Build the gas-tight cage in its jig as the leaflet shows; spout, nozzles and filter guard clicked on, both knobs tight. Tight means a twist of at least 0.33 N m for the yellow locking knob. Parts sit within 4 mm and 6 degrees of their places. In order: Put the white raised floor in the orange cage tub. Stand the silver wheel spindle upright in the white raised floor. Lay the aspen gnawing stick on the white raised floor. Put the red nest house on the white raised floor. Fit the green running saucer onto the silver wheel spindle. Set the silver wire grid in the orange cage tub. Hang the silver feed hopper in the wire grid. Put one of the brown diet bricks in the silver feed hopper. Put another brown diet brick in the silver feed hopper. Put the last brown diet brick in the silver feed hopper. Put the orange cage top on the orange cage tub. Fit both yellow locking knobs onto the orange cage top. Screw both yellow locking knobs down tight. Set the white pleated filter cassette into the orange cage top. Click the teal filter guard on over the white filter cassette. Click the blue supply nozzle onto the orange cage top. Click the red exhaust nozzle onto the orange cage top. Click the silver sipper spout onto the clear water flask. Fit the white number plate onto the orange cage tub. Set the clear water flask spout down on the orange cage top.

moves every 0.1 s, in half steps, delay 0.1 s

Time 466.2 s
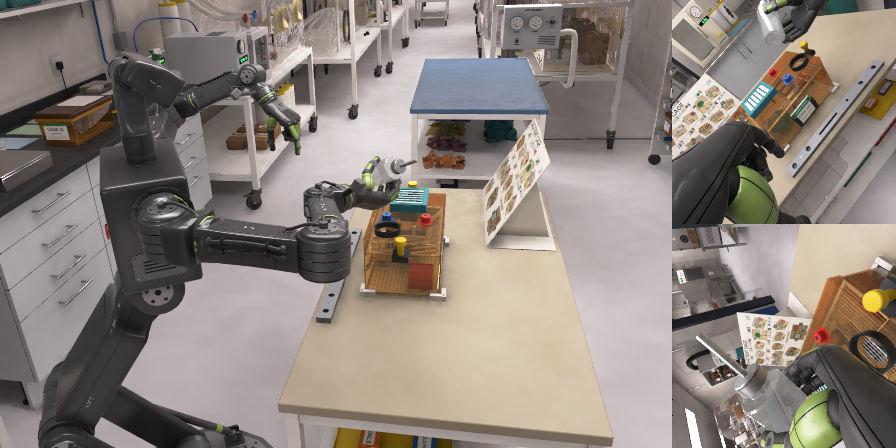C526 R521631588543457580563577508050t515513624i520578625m504578625r488578622l472574609e485625476 L455639661499600500414499552047t515496624i515411625m506457575r490460566l479461559e368617688

R493500499571494565500t501514498
R493500499569494566500
R493502499569492568500i501492499
R494502501571492567500
R494500501569492568500
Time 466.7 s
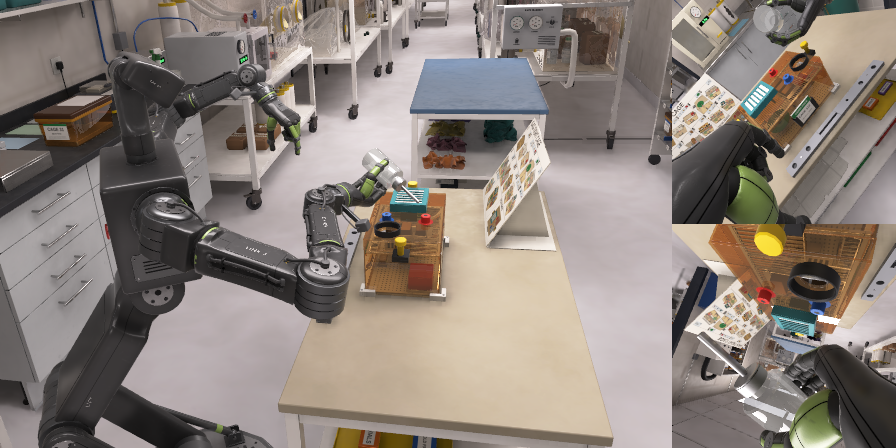C526 R521631587570448549510576564050t516513624i520578625m504578625r488578622l472574609e482642475 L455639661499600500414499552047t515496624i515411625m506457575r490460566l479461559e368617688

R493500499569490566500i500492499
R495502498567490567500
R497506497563490562500
R497506497547492547500
R497506497531494530500
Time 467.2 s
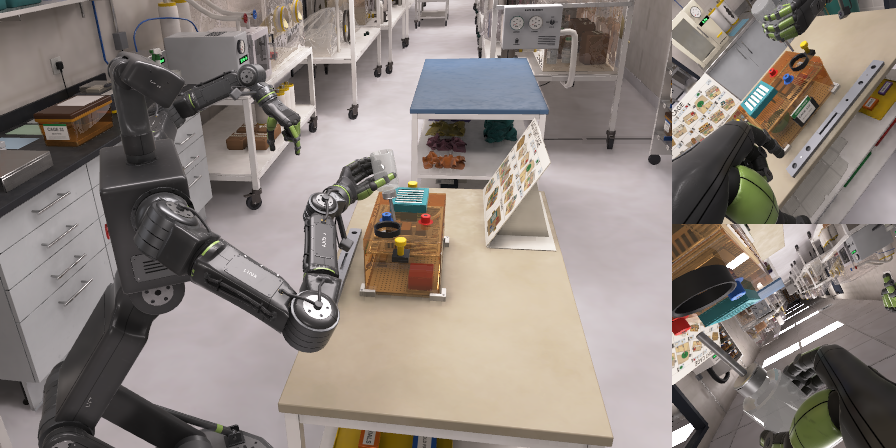C526 R521633587592475531472516595050t516513624i521578625m504578625r488578622l472574609e476662478 L455639661499600500414499552047t515496624i515411625m506457575r490460566l479461559e368617688

R498502496515498515500
R498500496
hold
hold
hold
hold
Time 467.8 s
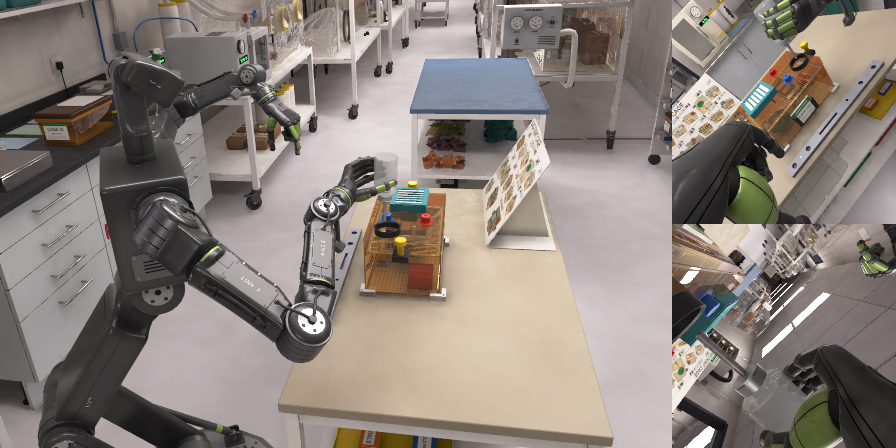C526 R521635587594484530469499595050t516513624i521578625m504578625r488578622l472574609e473667479 L455639661499600500414499552047t515496624i515411625m506457575r490460566l479461559e368617688

hold
R498498496
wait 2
R500506496498500495500t499514499
R502514495498498490500
R502520495
R500520496499500498500
R499522498
